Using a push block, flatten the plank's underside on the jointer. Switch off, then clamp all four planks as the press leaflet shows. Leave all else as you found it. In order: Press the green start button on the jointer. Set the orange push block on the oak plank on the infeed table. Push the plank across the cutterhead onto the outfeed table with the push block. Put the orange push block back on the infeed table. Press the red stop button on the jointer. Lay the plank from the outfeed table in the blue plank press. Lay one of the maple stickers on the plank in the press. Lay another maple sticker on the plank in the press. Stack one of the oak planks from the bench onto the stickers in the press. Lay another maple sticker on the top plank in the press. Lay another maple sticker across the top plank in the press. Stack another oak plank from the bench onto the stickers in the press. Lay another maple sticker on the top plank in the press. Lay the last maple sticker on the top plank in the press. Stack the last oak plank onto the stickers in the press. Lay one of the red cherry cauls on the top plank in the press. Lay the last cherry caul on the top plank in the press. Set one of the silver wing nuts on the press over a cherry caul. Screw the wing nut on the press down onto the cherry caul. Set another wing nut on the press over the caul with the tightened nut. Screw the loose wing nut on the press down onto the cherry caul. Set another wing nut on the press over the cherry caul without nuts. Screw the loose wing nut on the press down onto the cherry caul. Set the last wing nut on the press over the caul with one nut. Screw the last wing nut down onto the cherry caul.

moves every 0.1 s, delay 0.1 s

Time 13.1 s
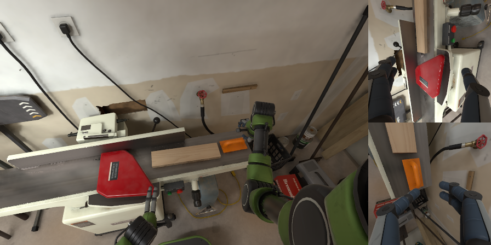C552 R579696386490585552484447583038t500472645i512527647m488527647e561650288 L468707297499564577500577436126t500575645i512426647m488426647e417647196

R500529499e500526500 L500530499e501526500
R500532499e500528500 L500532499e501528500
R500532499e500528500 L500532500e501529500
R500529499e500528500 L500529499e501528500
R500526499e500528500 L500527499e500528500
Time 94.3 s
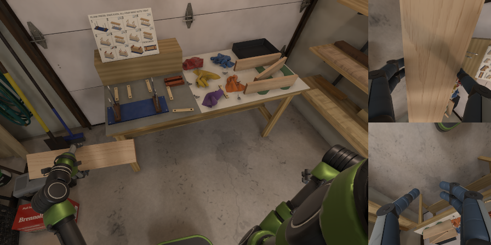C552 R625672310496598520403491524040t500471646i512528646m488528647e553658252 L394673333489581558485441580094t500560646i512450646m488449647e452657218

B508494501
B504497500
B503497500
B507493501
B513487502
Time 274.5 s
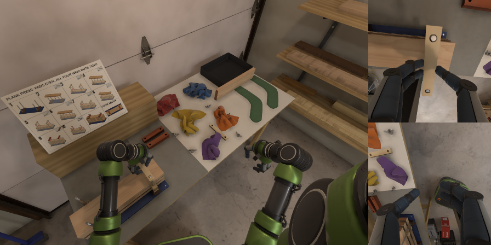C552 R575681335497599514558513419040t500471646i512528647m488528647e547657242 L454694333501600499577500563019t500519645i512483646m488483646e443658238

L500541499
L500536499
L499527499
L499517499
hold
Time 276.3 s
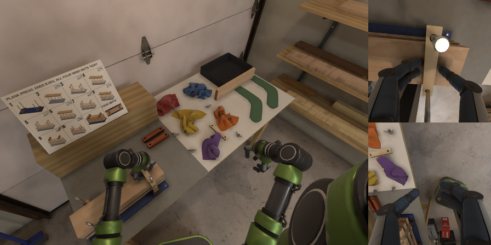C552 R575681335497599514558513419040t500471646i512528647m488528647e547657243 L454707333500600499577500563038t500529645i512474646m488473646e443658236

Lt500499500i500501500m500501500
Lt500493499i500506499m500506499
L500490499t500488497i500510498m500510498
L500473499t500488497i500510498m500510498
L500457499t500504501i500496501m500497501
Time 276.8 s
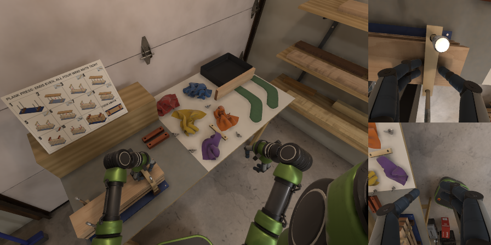C552 R575681335497599514558513419040t500471646i512528647m488528647e547657243 L454705333500600499577500563025t500521643i512479645m488479645e443658236

L500447499i500493502
L500444499
L500442499t500503501
L500452499
L500469498
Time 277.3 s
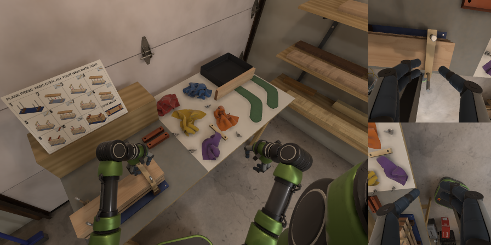C552 R575681335497599514558513419040t500471646i512528647m488528647e547657243 L454685333500600500577500563036t500527645i512474647m488474646e443658241

hold
hold
hold
L500499499
hold
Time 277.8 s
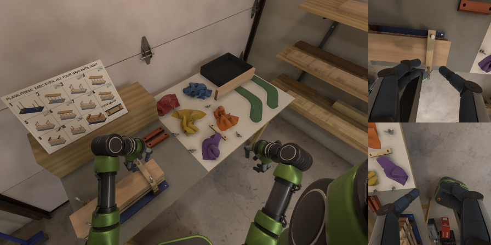C552 R575681335497599514558513419040t500471646i512528647m488528647e547657243 L454679333500600499577500563036t500527645i512474647m488474646e443657242

B501498500
B504493500
B509485500
B513476499
B517468499
B521462499
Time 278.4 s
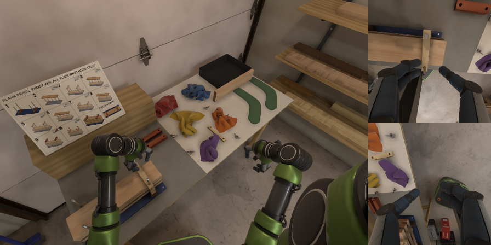C552 R576681336498599514558513419040t500471646i512528647m488528647e550657245 L455679333501600500577500563036t500527645i512474647m488474646e447658245

B525456499
B528451499
B530446499
B532443499
B533440499
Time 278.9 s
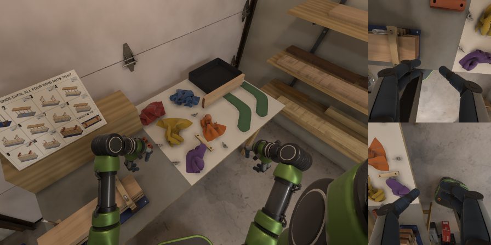C552 R575681335498599514558513419040t500471646i512528647m488528647e547657243 L454680333501600499577500563036t500527645i512474647m488474646e444657243

B534439499
L501499499 B534439498
B534440498
B533442499
B531445499
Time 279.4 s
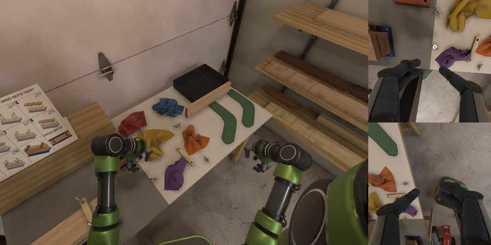C552 R575681335497599514558513419040t500471646i512528647m488528647e546657242 L454679332500600499577500563036t500527645i512474647m488474646e443657242

B528449499
B525454499
B522460499
B519467499
B515474499
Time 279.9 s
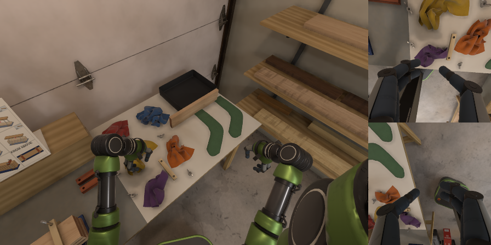C552 R574681335497599514558513419040t500471646i512528647m488528647e547657243 L454679332500600499577500563036t500527645i512474647m488474646e443657243

B510482500
B505490500
hold
hold
hold
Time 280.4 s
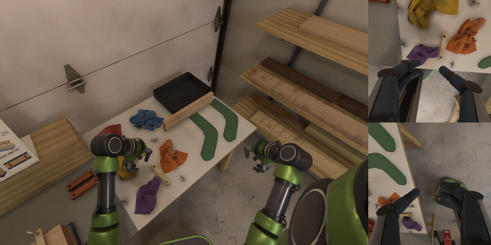C552 R574681335497599514558513419040t500471646i512528647m488528647e546657242 L454679332500600499577500563036t500527645i512474647m488474646e443657242

hold
hold
L506517512t500498500i500501500m500501500
L509533522500500499500t500497499i500503499m500502499
L512548529t500499500i500501500m500501500
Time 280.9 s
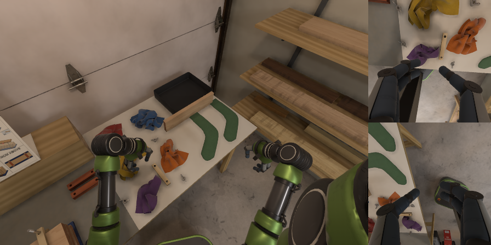C552 R575681335497599514558513419040t500471646i512528647m488528647e546657242 L455682334500600499577500563035t500526645i512475647m488474646e443657243

L513554531501500499500t500496499i500503499m500503499
L513558529t500501501i500499501m500499501
L513561527501499500500t500497500i500503500m500502500
L512563523501499501500t500501501i500499501m500499501
L511561518t500501500i500499500
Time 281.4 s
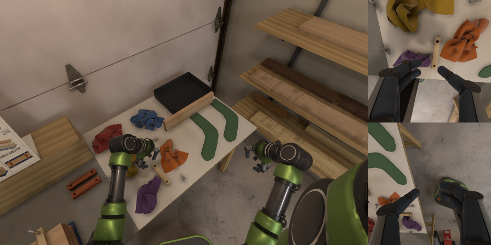C552 R575681335497599514558513419040t500471646i512528647m488528647e547657242 L460706347501600499577500564030t500524645i512477647m488476646e444656250

L508544511501499501500
L504525505
hold
hold
L500500499501500500500
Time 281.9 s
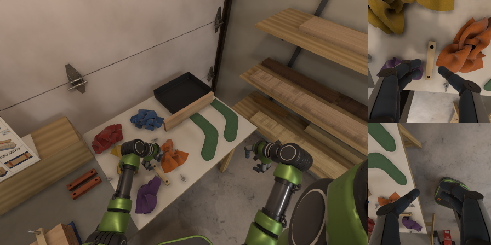C552 R575681335497599514558513419040t500471646i512528647m488528647e547657242 L462718350500600499576500565033t500526645i512475647m488475647e445656253

hold
L500503500
L502520501
L504540502
L504550502
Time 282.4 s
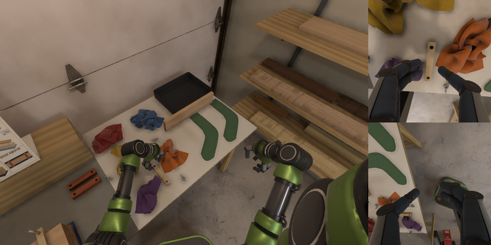C552 R575681335497599514558513419040t500471646i512528647m488528647e547657242 L463723351500600500576500564033t500526645i512475647m488475647e445655254

L503550501
L502542501
L501533499
L500521499
hold
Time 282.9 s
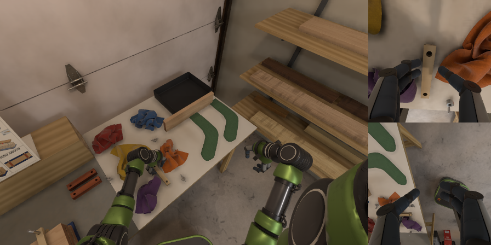C552 R575681335497599514558513419040t500471646i512528647m488528647e547657242 L464738351500600499576500564033t500526645i512475647m488475647e445654259

L500504499
hold
hold
Lm500501500
Lt500496500i500504500m500505500
Li500505500
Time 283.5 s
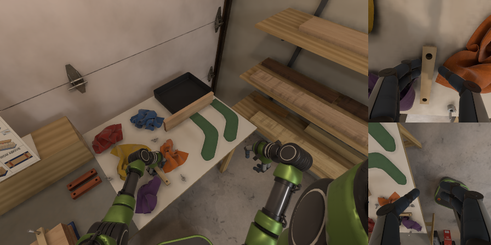C552 R575681335497599514558513419040t500471646i512528647m488528647e547657242 L464740351500600500576500564030t500524645i512477647m488476647e445654259

Lt500495500i500505500m500505500
Lt500495500i500505500m500505500
Li500505500m500505500
Lt500495500i500505500m500505500
Lt500498499i500502499m500502499
Lt500492497i500506498m500507498
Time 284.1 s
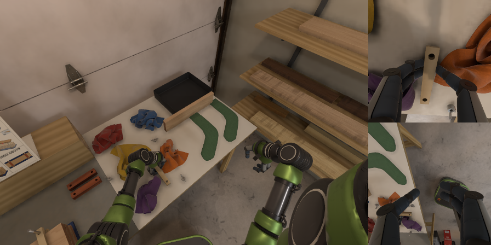C552 R575681335497599514558513419040t500471646i512528647m488528647e547657243 L464740352500600500576500564021t500519646i512482647m488481647e445654259

Lt500487495i500510496m500510496
Lt500486495i500511496m500512496
hold
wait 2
L500477501501502500500
L499454505501504499500
